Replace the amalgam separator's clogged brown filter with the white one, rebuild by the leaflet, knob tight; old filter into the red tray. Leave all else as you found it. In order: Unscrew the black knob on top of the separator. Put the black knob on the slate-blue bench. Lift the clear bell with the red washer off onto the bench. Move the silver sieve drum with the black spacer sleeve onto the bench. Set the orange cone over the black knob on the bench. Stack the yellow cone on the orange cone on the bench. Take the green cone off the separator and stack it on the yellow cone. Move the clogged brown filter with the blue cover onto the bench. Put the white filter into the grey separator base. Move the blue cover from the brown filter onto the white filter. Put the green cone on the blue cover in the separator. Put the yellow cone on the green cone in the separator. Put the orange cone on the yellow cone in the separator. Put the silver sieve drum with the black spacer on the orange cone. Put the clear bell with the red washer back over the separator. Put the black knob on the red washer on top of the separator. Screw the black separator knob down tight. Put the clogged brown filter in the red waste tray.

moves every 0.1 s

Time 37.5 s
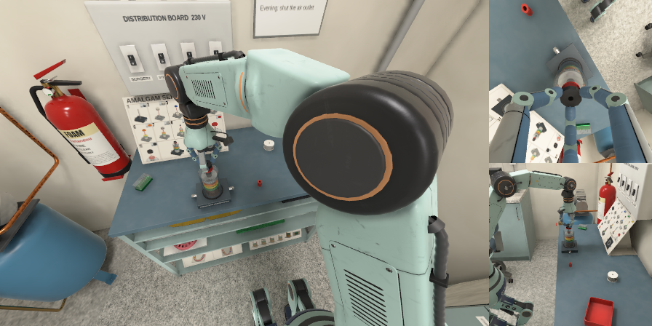C546 R470597344500600499429499430030t500477646i520513646m481511647e527522278 E489546

R501500500501442500500
R501499500501442500500
R501499501501441500500
R501500501501442500500
R501499501501446500500
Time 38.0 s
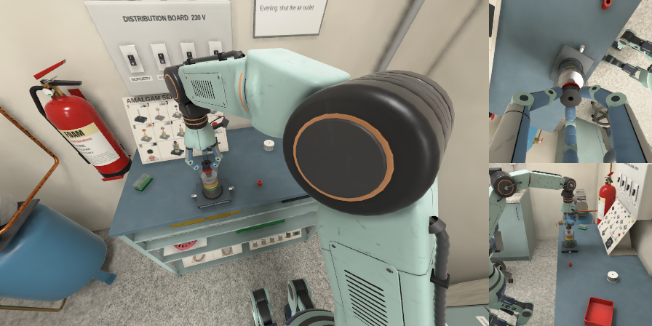C546 R470597344500600500530500405030t500477646i520513646m481511646e527522278 E489546

R501498501500466500500
R501497501500488500500
Ri488488493m515494493
hold
R501499501
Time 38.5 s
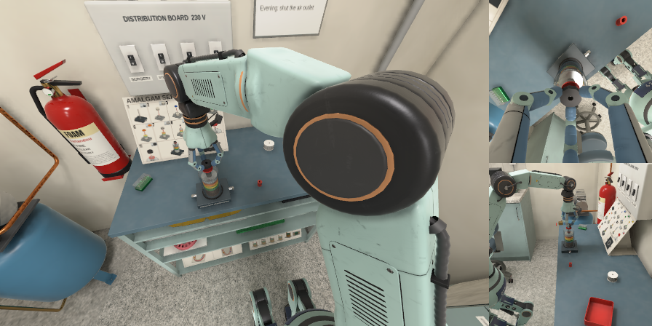C546 R470596344500600500549500413030t500477646i521512646m481511646e527522278 E489546

hold
R501498501
R501493501
R500487501
R495483499500505500500i486491494m513493494
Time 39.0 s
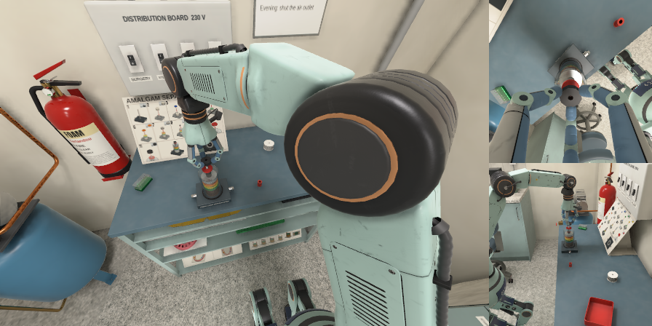C546 R470593344500600500548500412030t500477646i522511646m482511646e527522278 E489546

R489482497500511500500
R487491496500529500500
R486500496499547500500
R483506496499553500500
R479509495500553500500
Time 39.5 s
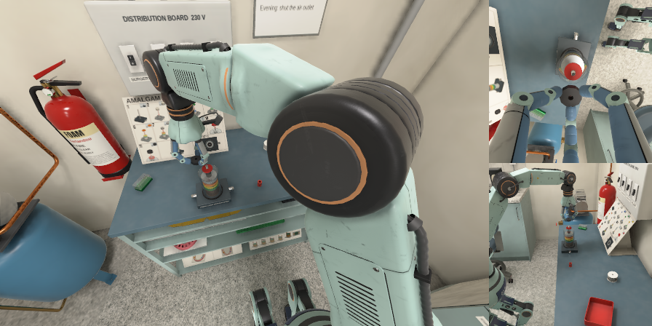C546 R461591342500600500478500402030t500477646i522511647m482511646e523524279 E489546

R477511494500555500500
R477511494499557500500
R476511494499557500500i485491493m511492495
R476511494500558500500
R476511494500558500500
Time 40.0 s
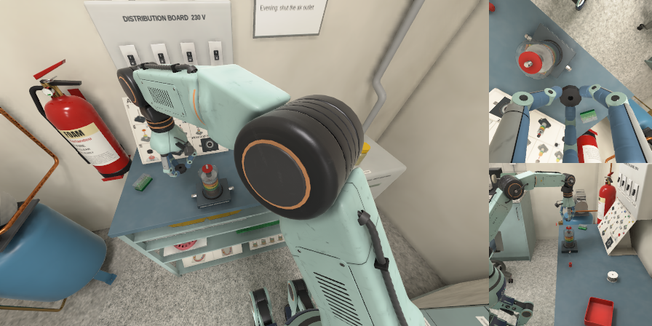C546 R448597338500600500404500474030t500477646i521512647m481510646e515529281 E489546

R477511494499558500500
R479512495499558501500m513493494
R480514495500559501500
R482517495500555500500
R484522496500549500500
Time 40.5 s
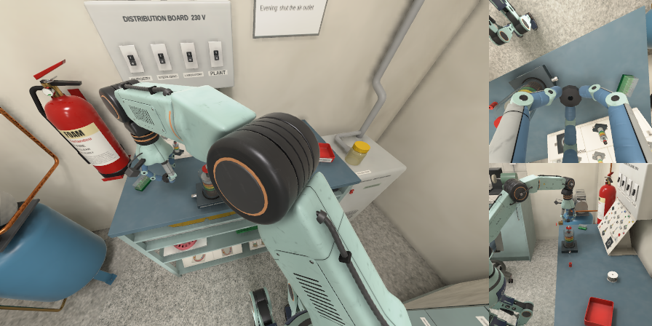C546 R437605336500600500431500572030t500477646i521512647m481510646e507535282 E489546

R486535497500530500500
R489547498
R494554499500502501500
R499552500500500501500
R501542500
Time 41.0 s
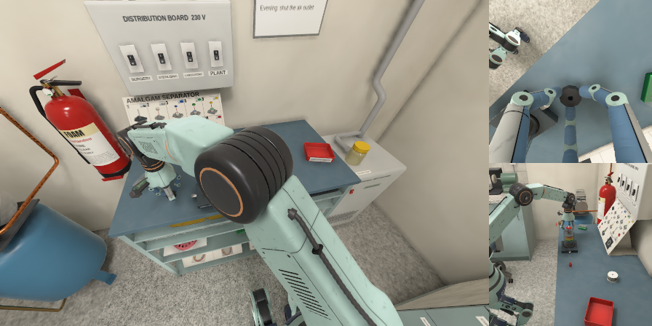C546 R434631335500600500444500583030t500477646i521512647m481510646e501541285 E489546

R500531500
R500520500
R500512500
R500505500
hold
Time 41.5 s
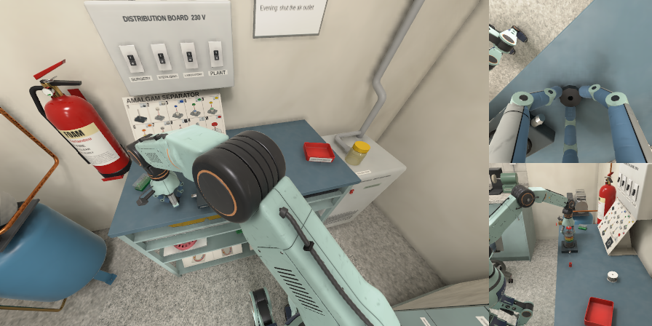C546 R433639335500600500444500583030t500477646i521512647m481510646e500544287 E489546

hold
Rt500508497i489492495m510495496
Rt500503499i496497499m503498499
Rt500499500i501501500m499500500
R500499500t500497500i503502500m497502500
R500492500t500495500i504502500m496503500
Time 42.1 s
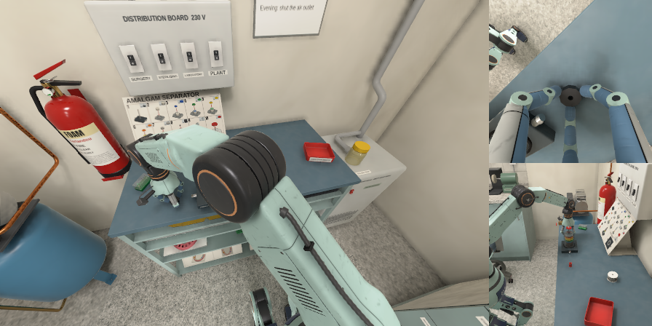C546 R433639335500600500444500583034t500474647i522513647m479511647e500544287 E489546

R500482500t500483500i514508500m484509500
R500471500t500476500i521512500m478513500
R500464500t500481500
R500460499i510506499
R501458500
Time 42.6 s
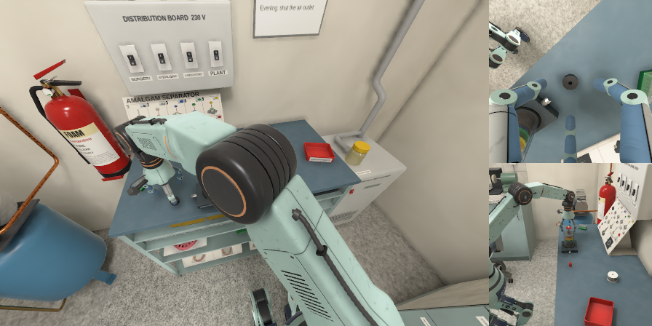C546 R433623335499600500444499583083t500450647i543525647m458524647e503540284 E489546

R506455501
R514453503
R526458506500499499500
R537465510500498499500
R545472512499498500500
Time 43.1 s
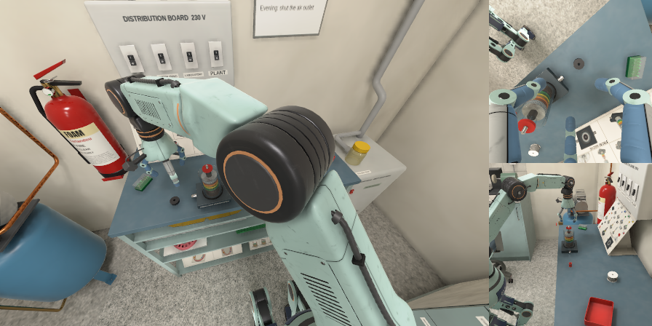C546 R444599338500600501443499582085t500450647i544525646m457525647e512531281 E489546

R548478512499498500500
R547481512500497499500
R542484510
R531493508500499499500
R520502505500499499500
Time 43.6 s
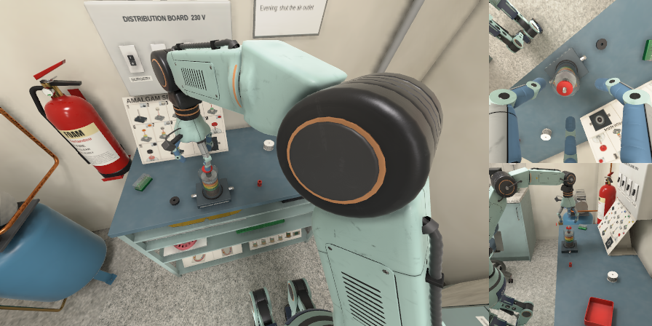C546 R467590343499600500440500580085t500450647i544526646m457525647e526522278 E489546

R510507503
R503508501
R500506500500500500500
R500502500
hold
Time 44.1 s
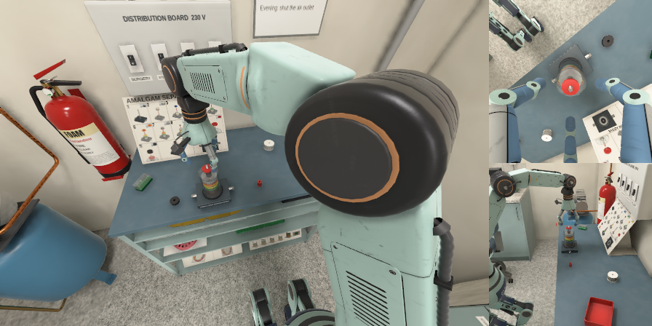C546 R470593344500600500439500579085t500450647i544526646m457525647e527522278 E489546

hold
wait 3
R499510499
R499520499
R499527500
R499530500
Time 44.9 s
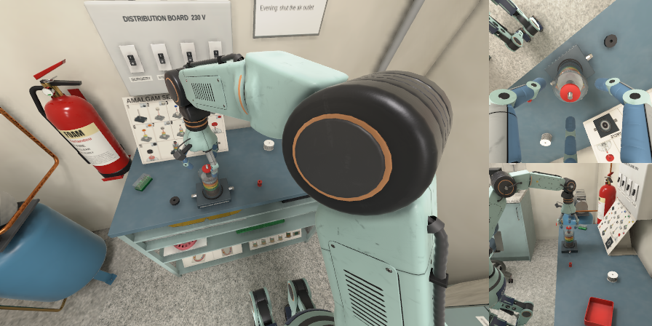C546 R470601344500600500439500579085t500450647i544526646m457525647e526523279 E489546

R500526500
R500518500
R500511500
R500507500
R500504500
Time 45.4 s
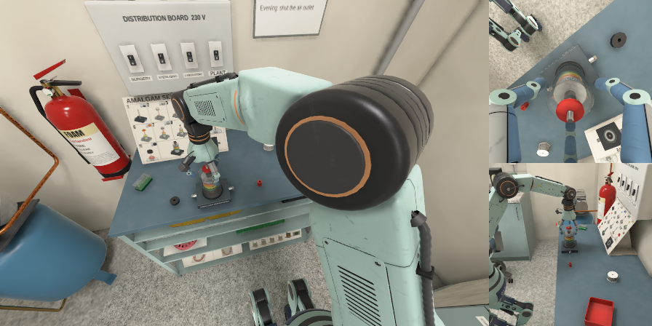C546 R470610344500600500439500579085t500450647i544526646m457525647e525524280 E489546

hold
hold
hold
Rt500505500i496497500m504498500
hold
Rt500505500i496497500m504498500
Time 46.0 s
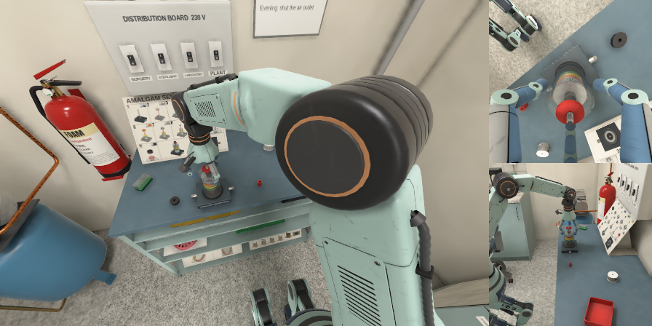C546 R470610344500600500439500579077t500454647i541523646m460523647e525524280 E489546

Rt500505500i496498500m504497500
Rt500505500i496498500m504497500
Rt500505500i496498500m504497500
Rt500500499i496498500m504498500
Rt500499500i496498500m500501500
Rt500505499m504498499
Rt500511498i489494497m511494497
Rt500516496i483490495m518490495
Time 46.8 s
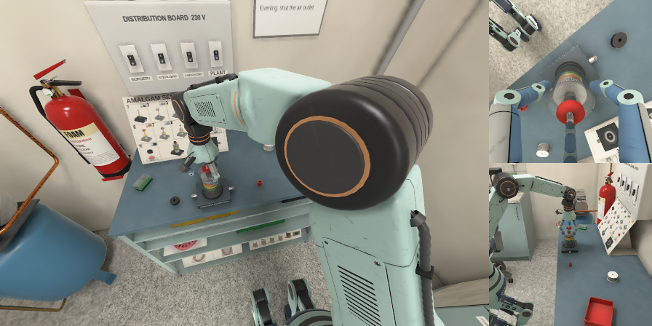C546 R470610344500600500439500579067t500459646i535521646m464521646e525524280 E489546

Ri482490495m518489495
R500493500t500514497i483490495
R500481500
R500468500m517490495
R500456500
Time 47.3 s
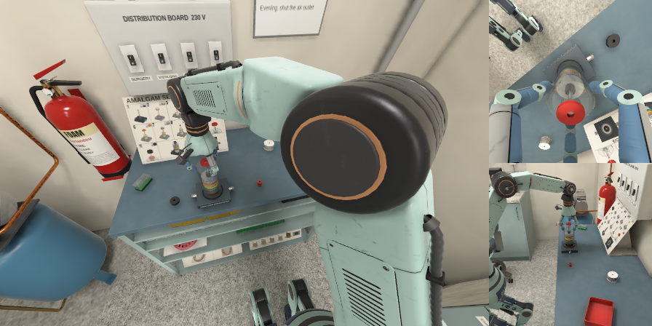C546 R470600344500600500439500579066t500459646i535520646m464521646e526523279 E489546

R500450500
R500449499
R500450500
R500451500
R504459500
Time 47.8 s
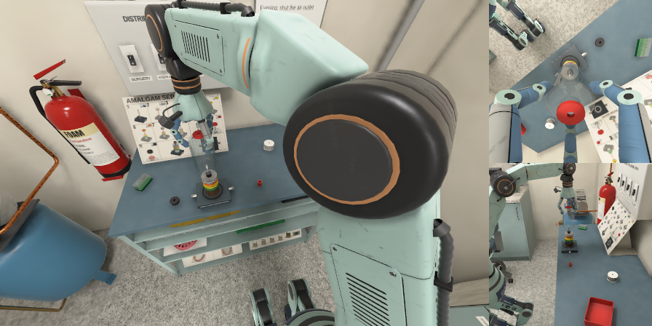C546 R470573344500600500439500579066t500459646i535520646m464521646e527522277 E489546

R510471502500501500500
R519486504500504500500
R527501506500507500500
R536512508500509500500
R543518510500510499500
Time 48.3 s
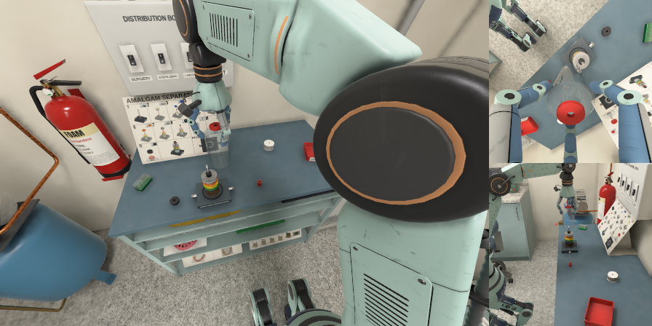C546 R484571347499600500449500586066t500459646i535520646m464521646e532519275 E489546

R548520511500510499500m518491495
R549521511500511500500
R548520510500511500500
R549521510500511499500
R548521511500511499500
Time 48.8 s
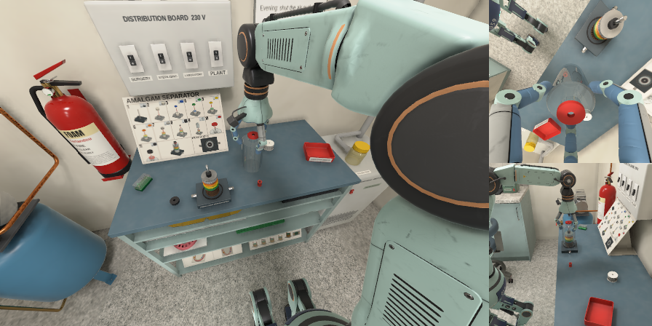C546 R511583352499600500467500595066t500459646i535520646m465521646e542515271 E489546

R548520511500511499500
R549520511501511499500
R549520510501511499500
R548520510500511500500
R548521511500511500500
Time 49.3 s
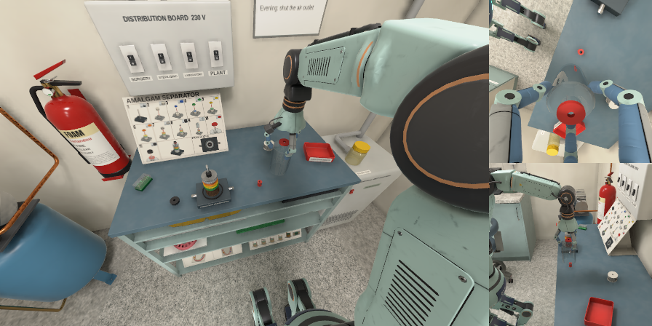C546 R538594358499600500488500599066t500459646i535520646m465521646e547515272 E489546

R548521511500512499500
R544520510500512499500
R537523509500510499500i482491495m517490496
R527528507501505499500
R516530504
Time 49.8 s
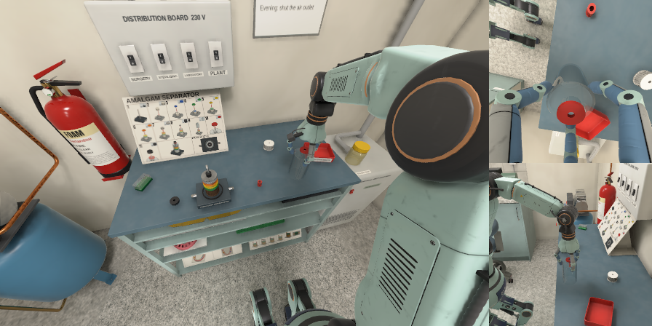C546 R558608362499600500504500600066t500460646i535521646m464521646e552518279 E489546

R506527501
R501521500
R500513500
R500508500500501500500
hold
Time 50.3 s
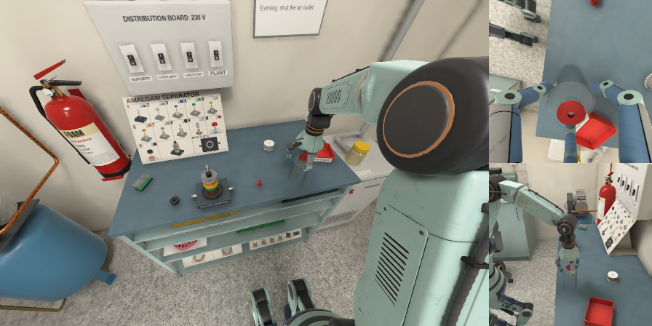C546 R559617363500600500505500600066t500460646i535521646m464521646e552520282 E489546

hold
Rt500510498i487493497m514493497
R500501500500499500500t500503499i495497499m505497499
Rt500499500i501500500m499500500
R500499500500500500500t500497500i503501500m497502500
R500493500t500495500i504502500m496503500
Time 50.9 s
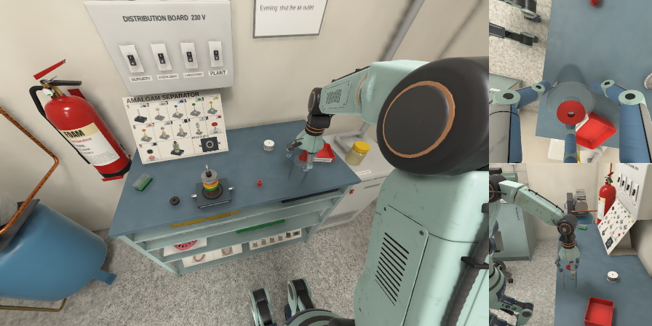C546 R559616363500600500504500600071t500457646i537522646m462522646e552520282 E489546

R500486500t500491500i508504500m492504500
R500478499t500493500i506503500m494503500
R499473499m497501500
R494472499
R487474497
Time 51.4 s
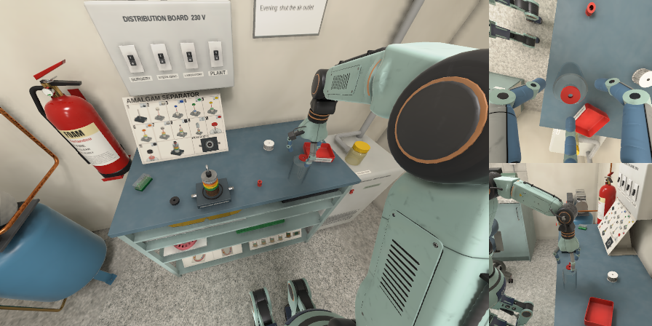C546 R558603362500600501504499600085t500449646i543525646m456525646e552518278 E489546

R477481495500496500500
R468489493500491500500
R459493491499489500500
R452493489499488500500
R450493489500488501500
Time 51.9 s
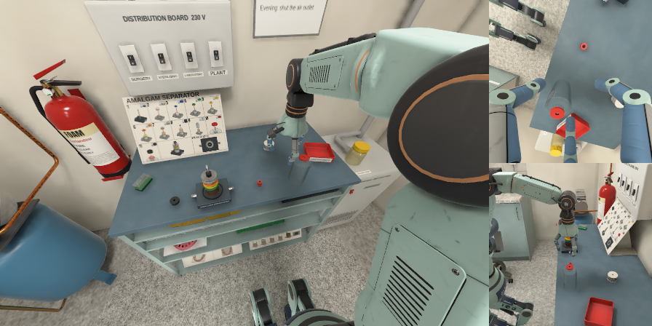C546 R536597358501600500487500599085t500449646i543525646m456525646e548516273 E489546

R450493489500489501500
R450493489500489501500
R450493489500488501500
R450493489500488500500
R450494489499489500500
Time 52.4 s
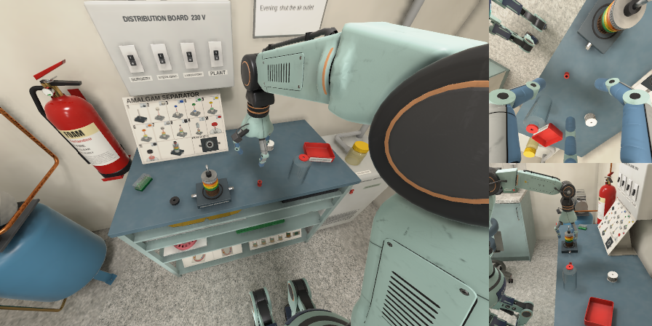C546 R508594352501600501465500594085t500449646i543525646m456525646e542515272 E489546

R450494489499489501500
R449493489500489501500
R449493489500488501500
R451493489500488501500
R456494490499489501500
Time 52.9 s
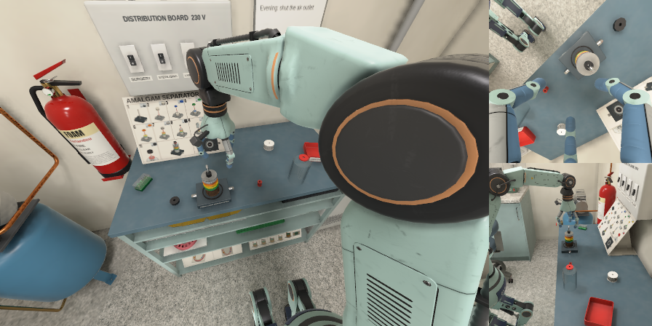C546 R481590346501600500446500584085t500449646i543525646m456525646e534519275 E489546

R462497492499491501500
R472503495500494501500
R483509497500497501500
R492510498
R498508499
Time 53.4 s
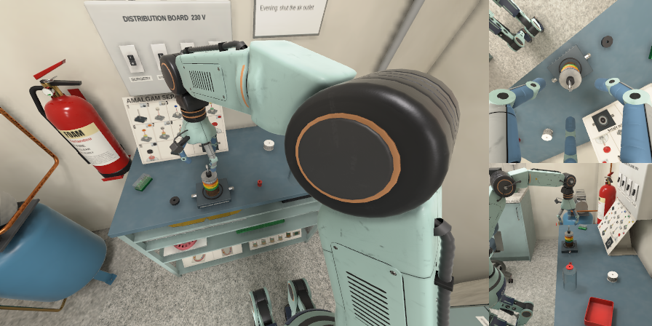C546 R470593344500600500439500579085t500449646i543525646m456525646e527522278 E489546

R500505500
hold
hold
hold
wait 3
R500510500t500504500i496497500m504498500
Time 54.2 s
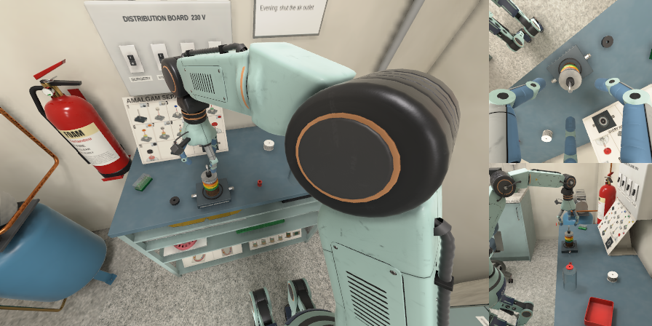C546 R470594344499600500439500579085t500449646i543525646m456525646e527522278 E489546

R500522500t500514499i484490498m516491498
R500530500t500505500i494496500m506496500
R500532500501500499500t500516497i481489495m519489495
R500528500t500496501i506504501m495503501
R500520500
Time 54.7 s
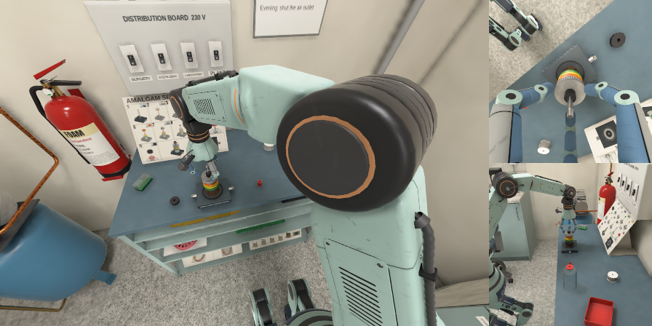C546 R470609344501600500439500579059t500460646i532518645m469518645e526523280 E489546

R500513500
R500508500
R500504500m498501500
hold
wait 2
Rt500505500i496498500m504498500
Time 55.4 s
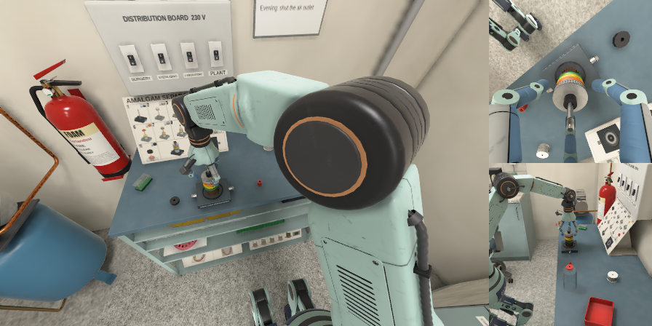C546 R470612344500600501439500579074t500455647i539523646m461523647e525524280 E489546

hold
Rt500505500i496498500m504498500
Rt500506500i496497500m504497500
Rt500506500i496497500m504497500
Rt500506500i496497500m504497500
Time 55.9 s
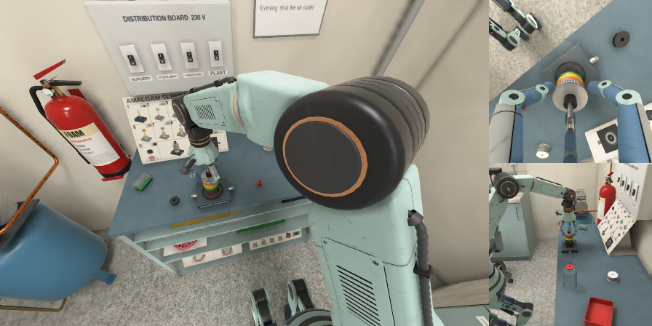C546 R470612344500600501439500579059t500464647i533519647m467519647e525524280 E489546

Rt500506500i496498500m505498500
Rt500506500i496498500m505498500
Rt500500499i496498500m505498500
Ri499500500m500499500
Rt500507498i494497498m506496498
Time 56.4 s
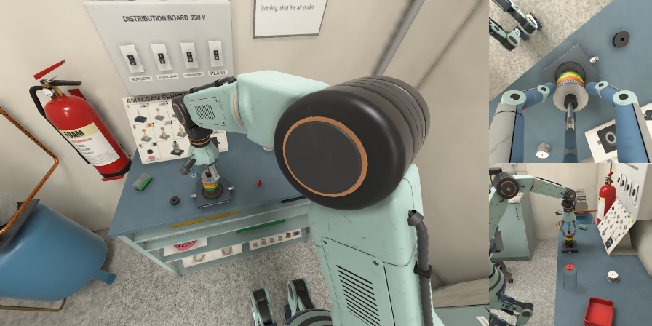C546 R470612344500600501439500579053t500466646i530517647m470517647e525524280 E489546

Rt500514497i488493496m512493496
Rt500517495i483490494m518490493
hold
R500492500
R500479500
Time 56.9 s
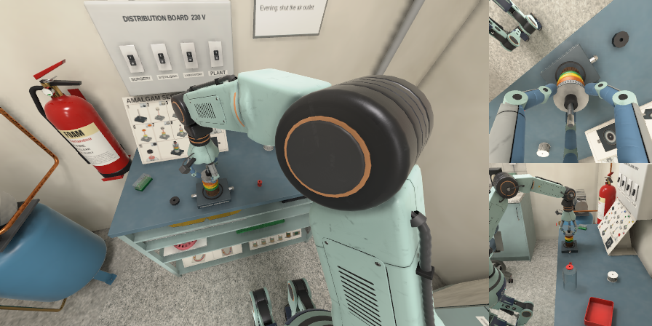C546 R470610343500600501439500579049t500468647i529517646m472517646e525524280 E489546

R500465500
R500455500
R503458501
R509470505500501500500
R518487510499504500500
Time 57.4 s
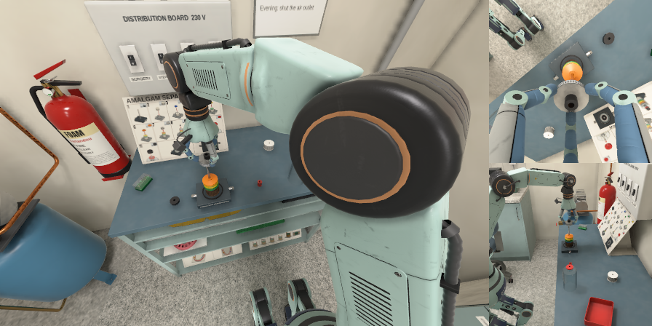C546 R473591345500600501440499580049t500469646i529517646m472517646e528521277 E489546

R526505514499506500500
R532518518500508500500m516489493
R539524521500509500500
R543526523500510500500
R544527524501511499500
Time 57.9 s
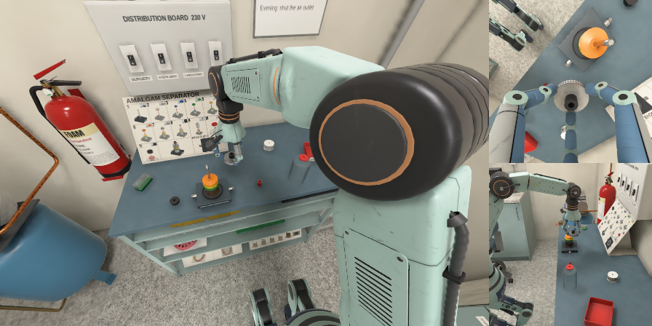C546 R493602356500600500455500589049t500469646i529517646m472517646e534521280 E489546

R543527523501510499500
R543527523500510500500
R543526524500510500500
R544526524501510499500
R542526523501510499500i484490494m515488494
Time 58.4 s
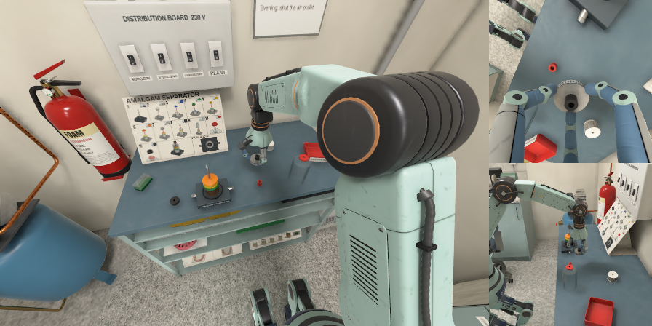C546 R517617369500600500473500596049t500469646i529517646m472517646e539525288 E489546

R541526522500511499500
R536528520500509500500
R527532515501506500500
R516533509501504499500
R507531504
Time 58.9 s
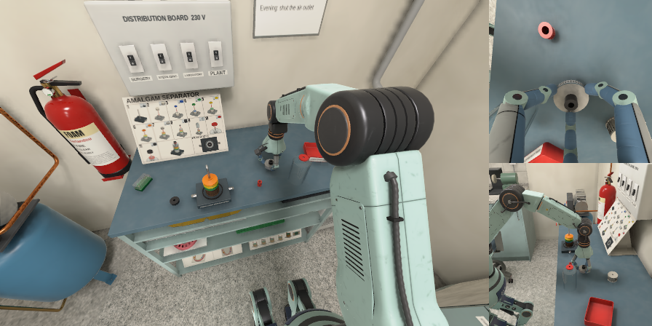C546 R532634377500600500485500599049t500469647i529517646m472517646e543532298 E489546

R502523501
R501515500
R500508500
hold
hold
hold
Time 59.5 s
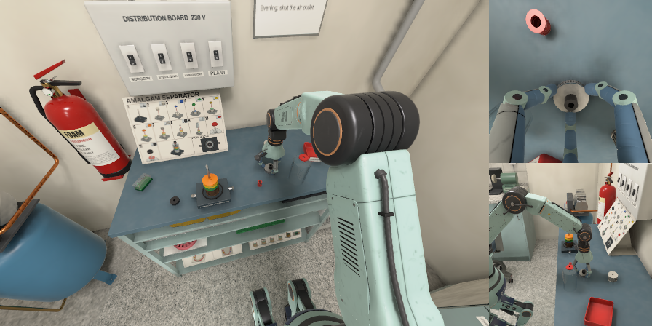C546 R532640377501600500485500599049t500469647i529517646m472517646e543535301 E489546

Rt500507498i492495497m508494497
R500500500500499500500t500501500i499500500m501500500
Rt500498500i502501500m498501500
R500499500t500496500i503502500m497502500
R500494500500501500500t500489500i508505500m492504500
R499486499i508504500m492504500
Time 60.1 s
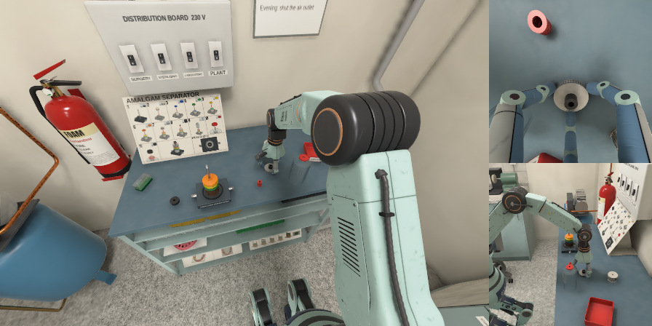C546 R532638377501600500485500599059t500463647i533519646m468519647e543534300 E489546

R495475497t500494500i505502500m495503500
R489468494500499500500m498501500
R479469488500495500500
R470473483500491500500
R463473480499490500500
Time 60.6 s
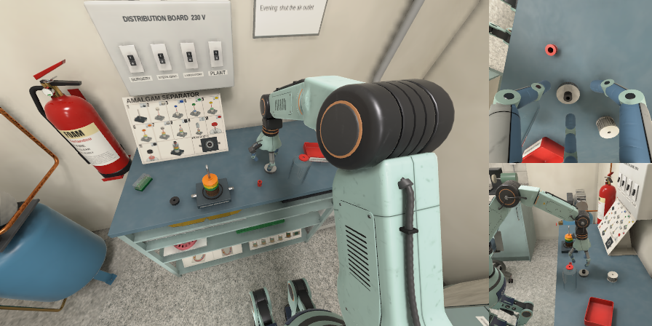C546 R524623372501600501478499598070t500457647i538521646m463522647e541528292 E489546

R460472478499490500500
R460472478500490500500
R460471478500491501500
R460471478499491501500
R460472478499490500500
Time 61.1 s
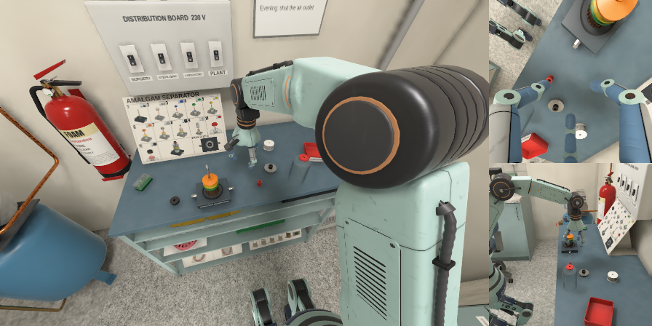C546 R501608360500600501461500592070t500457647i538521646m463522647e536522283 E489546

R460472479499490500500
R460472478499491501500
R460471478500491501500
R461472479500491500500
R465477482499491500500
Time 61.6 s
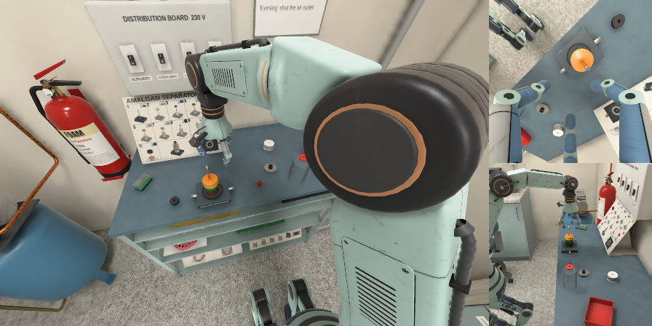C546 R479592348501600501445500583070t500457647i538521646m463522647e530521278 E489546

R472486486499492501500
R482500490
R490512494500499500500
R496515498
R499511500
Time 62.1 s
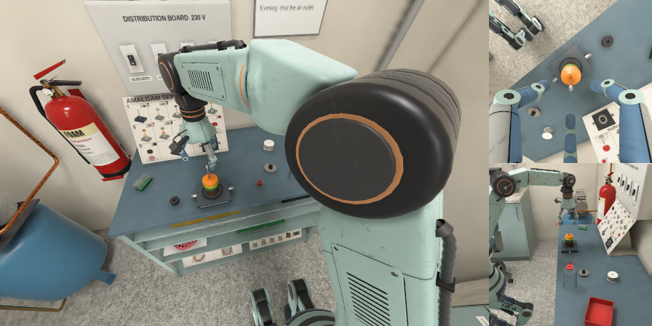C546 R470592343501600501439500579070t500457647i538521646m463522647e527522277 E489546

hold
hold
R500500500
hold
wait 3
R500513501
